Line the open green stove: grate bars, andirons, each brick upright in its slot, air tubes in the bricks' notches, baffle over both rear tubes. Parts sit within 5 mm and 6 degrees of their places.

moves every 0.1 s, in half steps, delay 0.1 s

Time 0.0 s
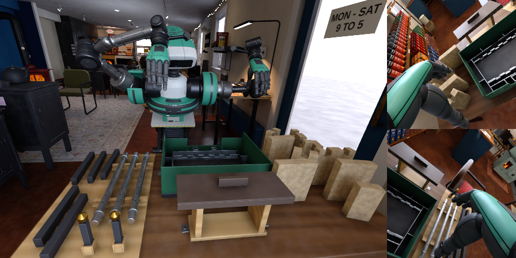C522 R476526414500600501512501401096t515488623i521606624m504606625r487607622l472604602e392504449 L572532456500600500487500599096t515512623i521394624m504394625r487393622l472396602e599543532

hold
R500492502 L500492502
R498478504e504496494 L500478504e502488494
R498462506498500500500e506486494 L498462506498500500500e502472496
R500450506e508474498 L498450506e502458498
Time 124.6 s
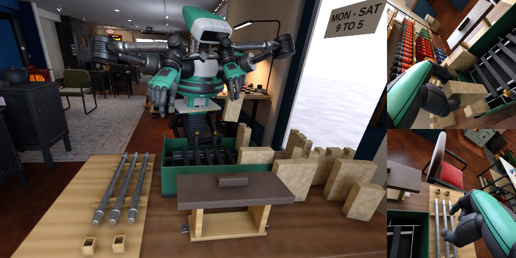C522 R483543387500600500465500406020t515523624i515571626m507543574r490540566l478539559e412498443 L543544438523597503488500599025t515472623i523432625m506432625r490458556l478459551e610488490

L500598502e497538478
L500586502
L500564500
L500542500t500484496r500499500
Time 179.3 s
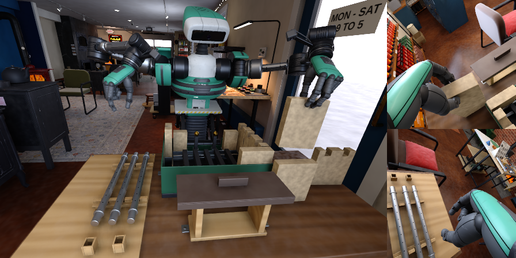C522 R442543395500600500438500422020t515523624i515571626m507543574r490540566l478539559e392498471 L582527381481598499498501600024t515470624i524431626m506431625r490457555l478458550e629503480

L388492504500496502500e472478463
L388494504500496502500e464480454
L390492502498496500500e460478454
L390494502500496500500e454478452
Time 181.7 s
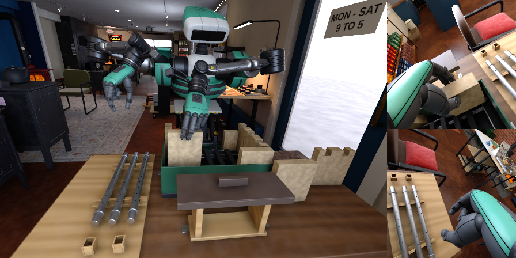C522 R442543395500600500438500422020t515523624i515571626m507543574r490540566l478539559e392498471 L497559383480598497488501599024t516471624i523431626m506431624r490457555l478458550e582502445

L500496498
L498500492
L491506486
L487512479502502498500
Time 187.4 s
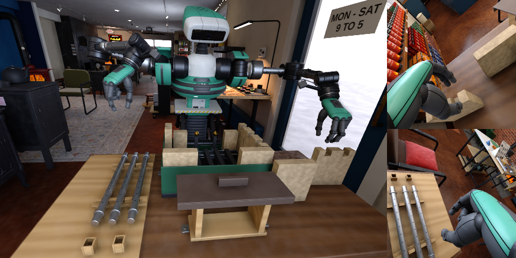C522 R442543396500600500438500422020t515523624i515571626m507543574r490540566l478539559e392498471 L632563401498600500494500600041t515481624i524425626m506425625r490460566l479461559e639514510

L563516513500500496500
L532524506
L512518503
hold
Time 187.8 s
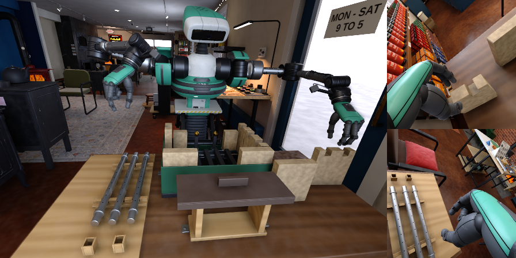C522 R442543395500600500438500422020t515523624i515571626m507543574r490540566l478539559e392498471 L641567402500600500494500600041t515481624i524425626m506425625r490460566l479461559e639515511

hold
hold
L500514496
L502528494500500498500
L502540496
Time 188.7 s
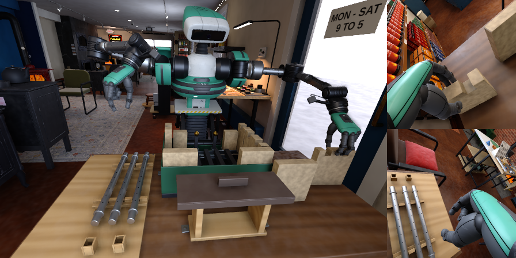C522 R442543395500600500438500422020t515523624i515571626m507543574r490540566l478539559e392498471 L641578401501600500494500600036t515478624i524428626m506427625r490460566l479461559e639516510

hold
hold
Lt500498500i500504500m500502500
Lt500492500i500506500m500508500
Lt500490500i500506500m500511500
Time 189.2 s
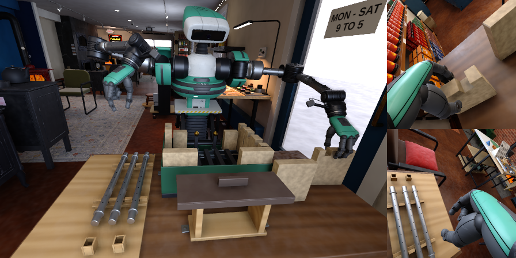C522 R442543395500600500438500422020t515523624i515571626m507543574r490540566l478539559e392498471 L641580402501600500494501600034t515478624i524429626m506428625r490460566l479461559e639516510

Lt500498499i500502499m500500499
Lt501490497i499505498m500502498r500500498l500500498
Lt502479493i498510497m499507496r500500497
L500496500t502475491i498514496m499511495r500500497l501500497
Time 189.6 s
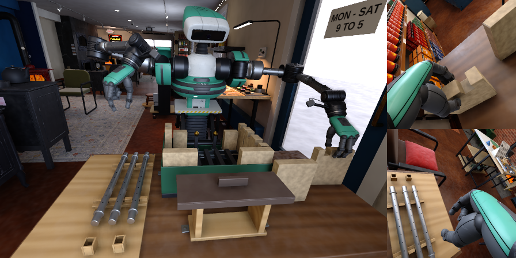C522 R442543395500600500438500422020t515523624i515571626m507543574r490540566l478539559e392498471 L641580402501600500494500600026t515473624i524432625m506431625r490460565l479461558e639516510

L500488500r500500497
L500474500t502475491i498517495m500514495r500500497l501499497
L500446498r500500497
L496422500r500500497l500500498
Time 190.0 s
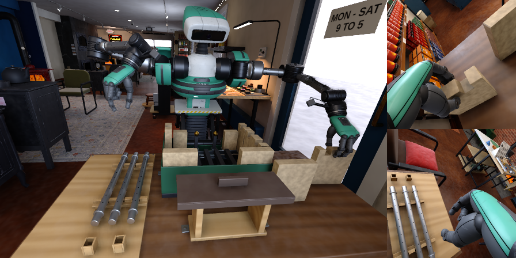C522 R443543395500600500438500422020t515523624i515571626m507543574r490540566l478539559e392498471 L642577402501600500494500600024t515472624i523433625m506432624r490460561l479460555e639516510

L492398500t503474490r500499497l500500498
L488388501500502500500
L476386499500506500500
L462392500500512500500r499499498l500499499
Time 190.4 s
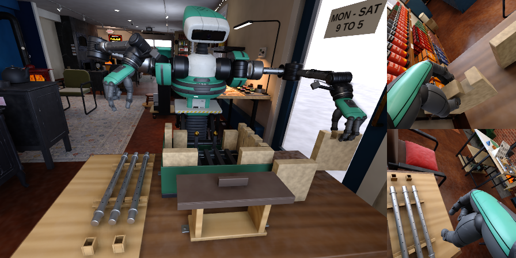C522 R442543395500600500438500422020t515523624i515571626m507543574r490540566l478539559e392498471 L640556401501600499495501600024t515472624i523433625m507433624r490459558l479460553e639513511

L444402501500518500500
L426416502500522500500
L410436501500524500500r500498499l500499499e499482480
L400454501500528500500e497482476
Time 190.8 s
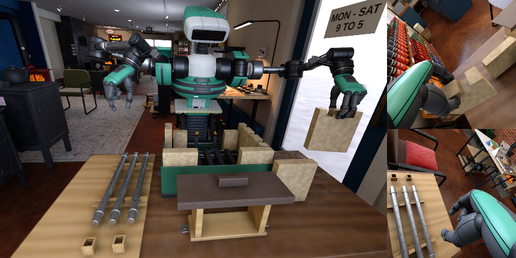C522 R442543395500600500438500422020t515523624i515571626m507543574r490540566l478539559e392498471 L626538401501600499509501600024t515472624i523433625m507433624r490458556l478459552e639510507

Re502498500 L394468501500532500500e495484476
L392478503500532500500e495486472
L392482501502532500500
L392480501500532502500
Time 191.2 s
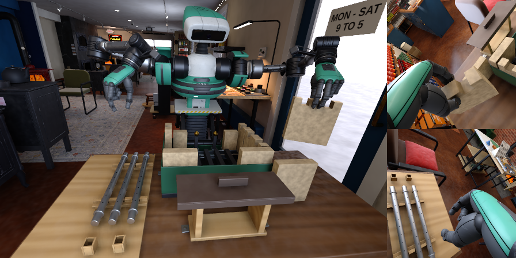C522 R442543395500600500438500422020t515523624i515571626m507543574r490540566l478539559e392497471 L603532402501600499532500595024t515472624i523433625m507433624r490457556l478458551e637507501

L392482503500532502500
L392480503500530500500
L392480501500530500500e480478451
L392480501500532502500e478474451
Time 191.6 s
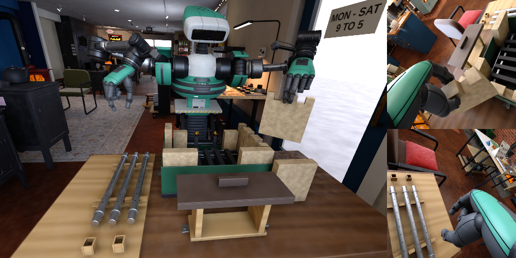C522 R442543395500600500438500422020t515523624i515571626m507543574r490540566l478539559e392497471 L579529402501600500553500585024t515472624i523433625m507433624r490457556l478458551e634503490

L392480501500532502500i499515495
L392480501500532502500
L392482501500532500500
L392480501498532500500
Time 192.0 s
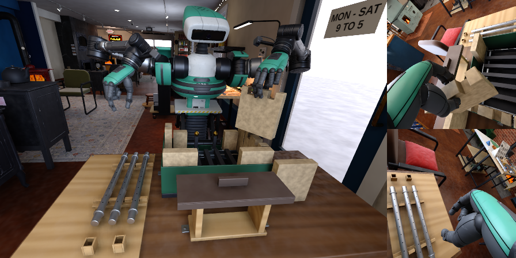C522 R442543395500600500438500422020t515523624i515571626m507543574r490540566l478539559e392497471 L558526402500600500570500571024t515472624i524433625m507432624r490457556l478458551e629500481

L392480501498530502500e449480438
L392480501500530502500e445478443
L392480503500532500500e439482443
L392482503500532500500e433488443
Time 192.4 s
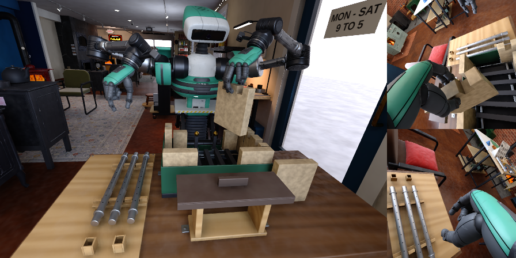C522 R442543395500600500438500422020t515523624i515571626m507543574r490540566l478539559e392498471 L532523402500600500587500550024t515472624i525433625m507432625r490457556l478458551e614495464

L394486501498532502500e427490446
L394494501498532502500e423496450
L400516503500530500500e428510454
L408540503500526500500e430520459
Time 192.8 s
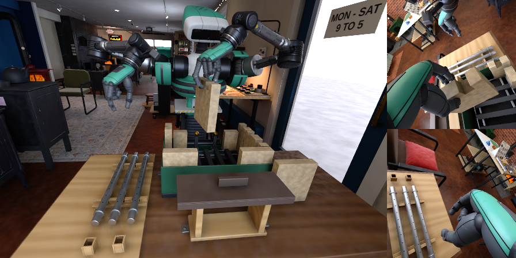C522 R442543395500600500438500422020t515523624i515571626m507543574r490540566l478539559e392498471 L508522403500600499596500527024t515472624i525433625m507432625r490457556l478458551e597495452

L428566502500520502500e450530470
L450588503500514502500e471540479
L472596501498508502500e485544485
L488598503498504500500e500546492
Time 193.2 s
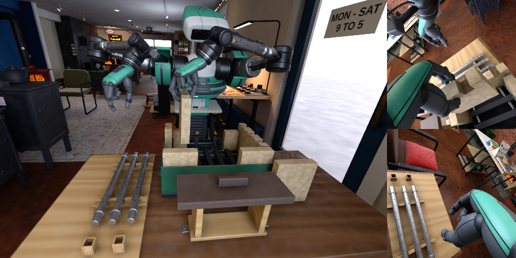C522 R442543395500600500438500422020t515523624i515571626m507543574r490540566l478539559e392497471 L493539403500600500599500513024t515472624i525433625m507432625r490457556l478458551e589503447

L498584502e504538496
L500566502e504532498
L500542502500500502500e504520500
L500520502t504473490i497514496e502508500
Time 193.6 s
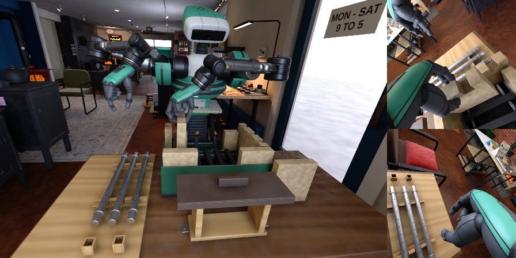C522 R442543395500600500438500422020t515523624i515571626m507543574r490540566l478539559e392497471 L492557403500600500599500512024t515472624i525433625m507432625r490457556l478458551e589511446

L502504502e502502500
L502498502
hold
hold
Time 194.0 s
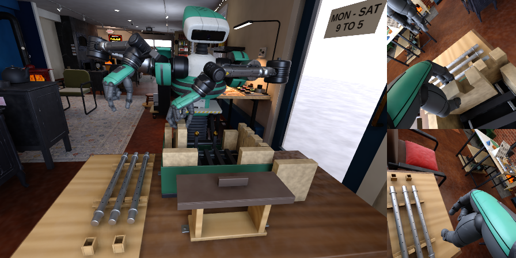C522 R442543395500600500438500422020t515523624i515571626m507543574r490540566l478539559e392498471 L492560403499600500599501512024t516472624i523433625m507433625r490457556l478458551e590511446

hold
hold
hold
L500494502
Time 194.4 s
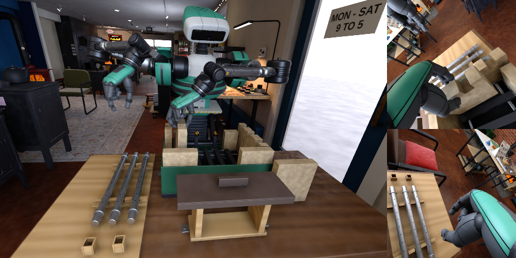C522 R442543395500600500438500422020t515523624i515571626m507543574r490540566l478539559e392498471 L492559403499600500599501512024t516472624i523433625m507433625r490457556l478458551e590511446

hold
hold
L494496496498502498500
L488498491
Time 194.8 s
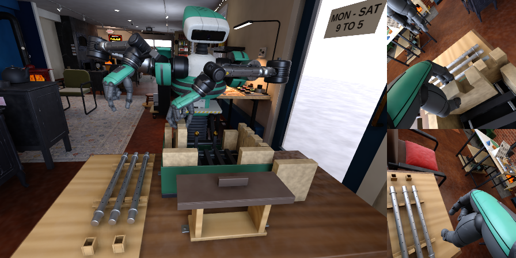C522 R442543395500600500438500422020t515523624i515571626m507543574r490540566l478539559e392498471 L492559403499600499599501512024t516472624i523433625m507433625r490457556l478458551e589511446

L477502483498502498500
L469506482498502500500
L461508486498502500500
L460508494
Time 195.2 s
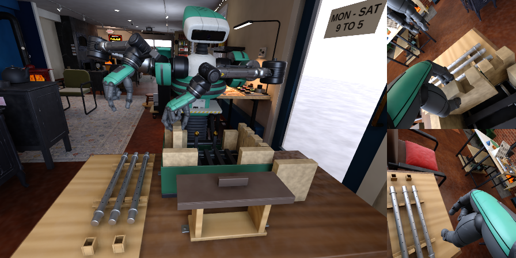C522 R442543395500600500438500422020t515523624i515571626m507543574r490540566l478539559e392498471 L487561399501600498599500510024t516472624i523433625m507433625r490457556l478458551e581513444

L466510498
L478514499e480502497
L490516501t502473490m499512496e490502499
L498516500e498506500
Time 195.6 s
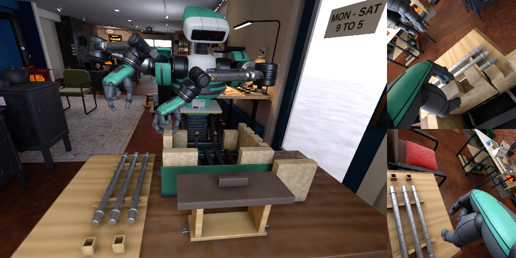C522 R442543395500600500438500422020t515523624i515571626m507543574r490540566l478539559e392497471 L480565398501600498599499510024t516472624i523433625m507433625r490457556l478458551e576514443

L502516502e502508500
L502512502e502506500
L502508504e502504500
Le500502500
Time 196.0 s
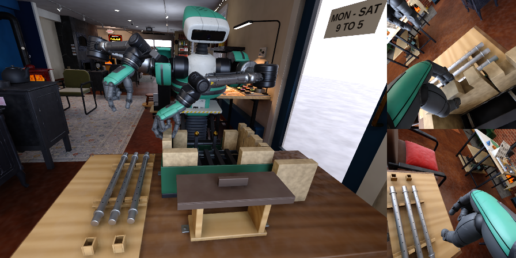C522 R442543395500600500438500422020t515523624i515571626m507543574r490540566l478539559e392498471 L480568398500600498599500510024t515472624i523433625m506433625r490457556l478458551e576515443

hold
L500492500
hold
L500504502
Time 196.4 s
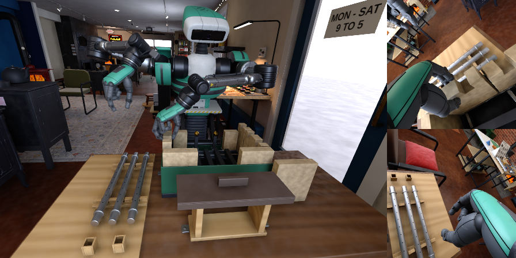C522 R442543395500600500438500422020t515523624i515571626m507543574r490540566l478539559e392497471 L480570398501600498599500510024t515472624i523433625m506433625r490457556l478458551e576516443

L500514502
L502520502
L502520502t501480493i499511497m500510496
L502512502t500493498i500504499m500503499
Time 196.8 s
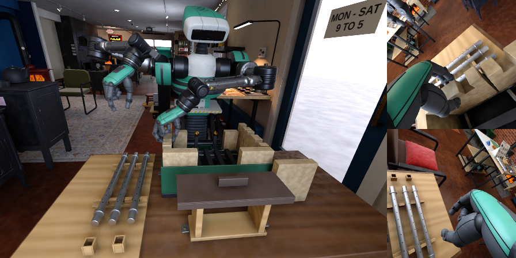C522 R442543395500600500438500422020t515523624i515571626m507543574r490540566l478539559e392497471 L480574398501600498599500510024t515472624i523433625m506433625r490457556l478458551e576519443

Lt500501500i500499500m500499500
Lt500501500i500498500m500498500
Lt500501500i500498500m500498500
Lt500502500i500498500m500498500
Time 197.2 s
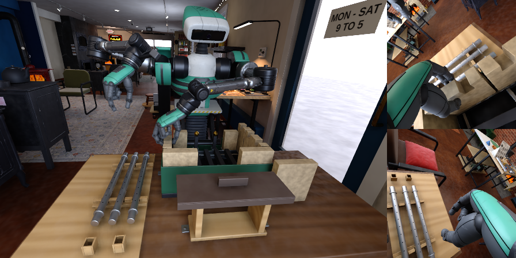C522 R442543395500600500438500422020t515523624i515571626m507543574r490540566l478539559e392497471 L480575398501600498599500510029t515474624i523430625m506430625r490457556l478458551e576519443

Lt500506500i500495500m500495500r500501501l500501501
Li500497500m500497500r500501502
Lr500502506l501502505
Lt500501500r500501504l501501504
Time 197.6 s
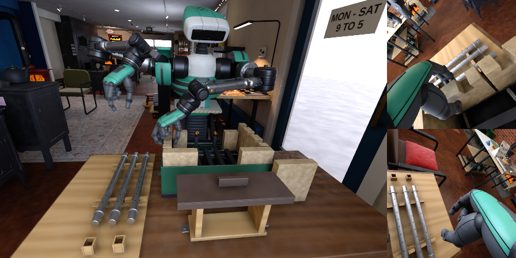C522 R442543395500600500438500422020t515523624i515571626m507543574r490540566l478539559e392497471 L481575398501600498599500510038t515480624i524426626m506427625r490458558l478460553e576519443

L500498500r500501506l501502503
L500486500r500501505l500500504
L500468500t500501500i500499500m500499500r500502503
L504444500500498500500r500500502
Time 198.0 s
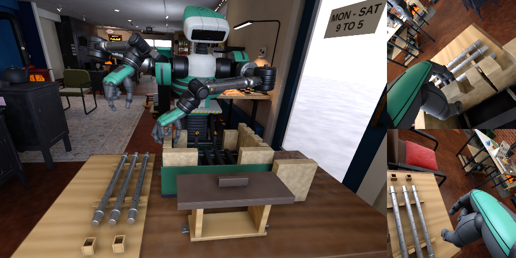C522 R442543395500600500438500422020t515523624i515571626m507543574r490540566l478539559e392497471 L481572398501600498599500510039t515480624i524426626m506426625r490460565l478461558e577517443

L512430499500494500500m500499500r500500501e512458501
L542448494500482500500
L571476486500470500500
L585490482500466500500
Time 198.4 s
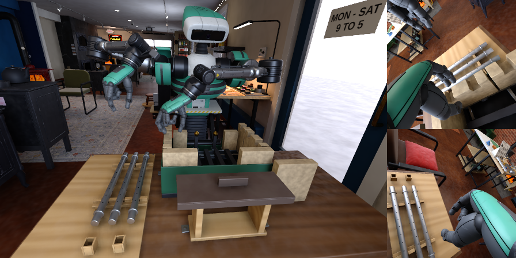C522 R442543395500600500438500422020t515523624i515571626m507543574r490540566l478539559e392497471 L489561397501600498597500523040t515481624i524426626m506426625r490460566l478461559e585510445

L587496484500464500500e571480526
L587498484500464500500e566478529
L585496484500464500500e564482533
L585494482500464500500e558486533
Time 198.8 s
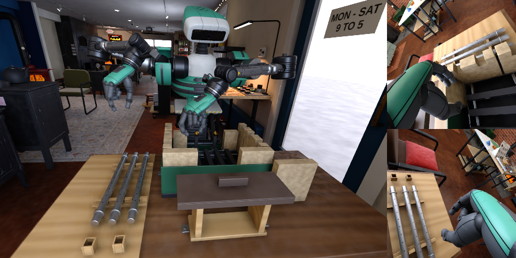C522 R442543395500600500438500422020t515523624i515571626m507543574r490540566l478539559e392497471 L508560393501600498587500549040t515481624i524426626m506425625r490460566l478461559e600506451

L587496482500464500500e552486533
L587496482500464500500e550488536
L587496484500464500500e546490536
L585496484500464500500e542492536
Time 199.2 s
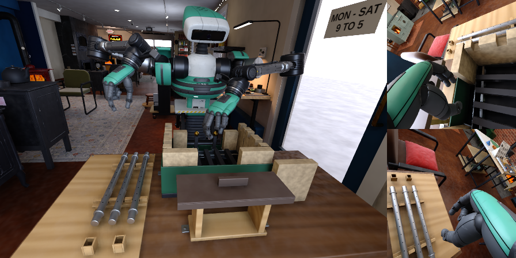C522 R442543395500600500438500422020t515523624i515571626m507543574r490540566l478539559e392498471 L528560389501600498571501571040t515481624i524426626m506425625r490460566l478461559e611504459

L585496482500464500500e536490534
Re500506498 L585496482500464500500
L587498484500464500500
L587498482500464500500
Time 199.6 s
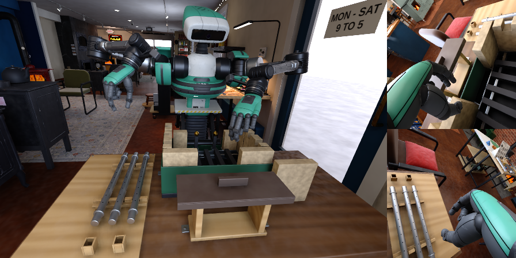C522 R442543396500600500438500422020t515523624i515571626m507543574r490540566l478539559e392498471 L547559385501600498549501587040t515481624i524426626m506425625r490460566l478461559e619503467

L585494482500464500500e523494529
L585496484500464500500e519496525
L585494484500464500500e517498523
L587496482500464500500e515498521
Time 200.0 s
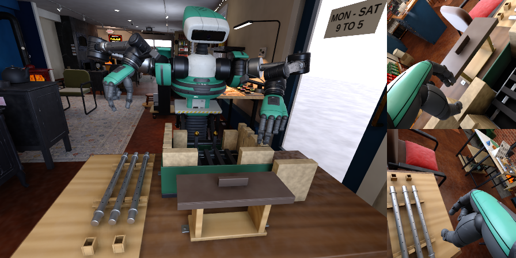C522 R442543395500600500438500422020t515523624i515571626m507543574r490540566l478539559e392498471 L566558381500600498523501597040t515481624i524426626m506425625r490460566l478461559e624503473

L587496482500464500500
L585500484500464500500
L579504484500466500500
L561526487500474498500
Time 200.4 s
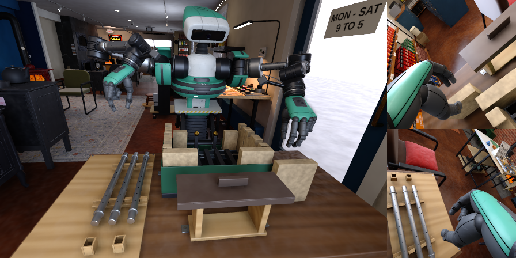C522 R442543395500600500438500422020t515523624i515571626m507543574r490540566l478539559e392498471 L582558377500600498499502600040t515481624i524426626m506425625r490460566l478461559e626503476

L540544492500484498500
L520544495500492500500
L506532500
L500514500
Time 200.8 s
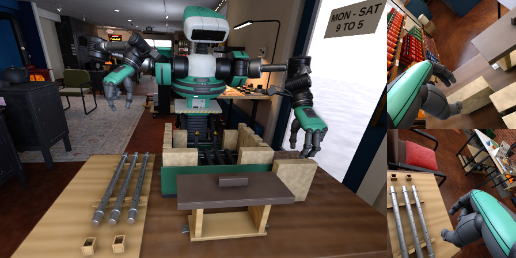C522 R442543395500600500438500422020t515523624i515571626m507543574r490540566l478539559e392498471 L590567375500600499488501599040t515481624i524426626m506425625r490460566l478461559e627507476

hold
L498498500
hold
hold
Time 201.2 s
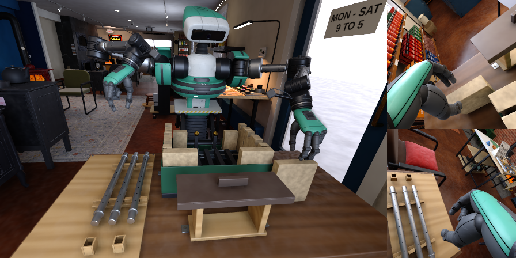C522 R442543395500600500438500422020t515523624i515571626m507543574r490540566l478539559e392498471 L590567375501600499488501599040t515481624i524426626m506425625r490460566l478461559e627507476

hold
L500500500
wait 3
L502514498e498500496
L504530498502500500500e496504492
L502540500e498506496
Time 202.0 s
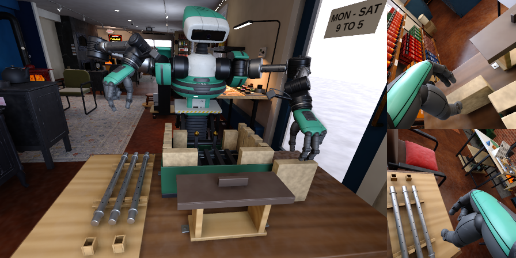C522 R442543396500600500438500422020t515523624i515571626m507543574r490540566l478539559e392498471 L590570375501600499489501599040t515481624i524426626m506425625r490460566l478461559e627507475

L500542500t500499500i500502500m500502500
L500540502t500496500i500503500
L500532502t500499500i500501500m500501500
L502518500
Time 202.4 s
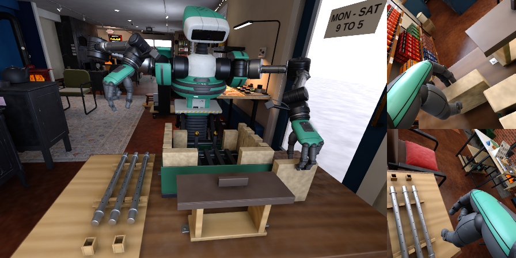C522 R442543395500600500438500422020t515523624i515571626m507543574r490540566l478539559e392498471 L590578375501600500489500599036t515479624i524428626m506427625r490460566l478461559e626510474

L500506500
hold
Lt500499500i500503500m500503500
Lt500493500i500509500m500508500
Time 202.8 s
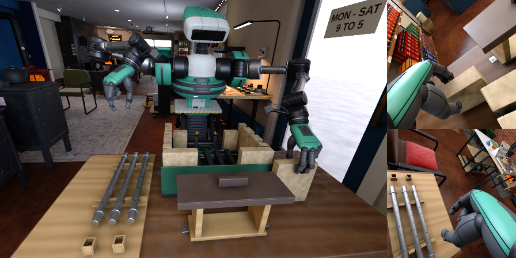C522 R442543395500600500438500422020t515523624i515571626m507543574r490540566l478539559e392498471 L590580375501600500489500599037t515479624i524428626m506428625r490460566l478461559e626510474

Lt500489500m500510500
Lt500499501i500501500m500500499
Lt500495498i499502498m500501498r500500499
Lt502483495i499508497m499507497r500500497l501500498
